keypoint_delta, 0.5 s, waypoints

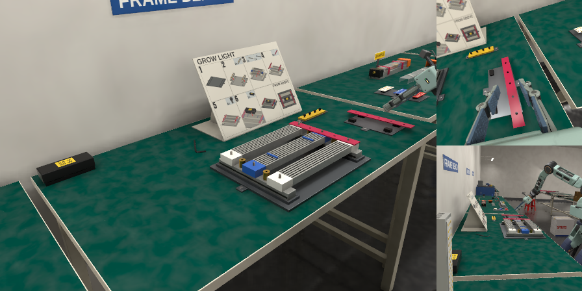R 593 418 1158, -45 72 53, 77 0 64, 52. Base. Camera 1302, -2 43 90, 100 5 0

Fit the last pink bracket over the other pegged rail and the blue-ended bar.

R503546494 B500500500
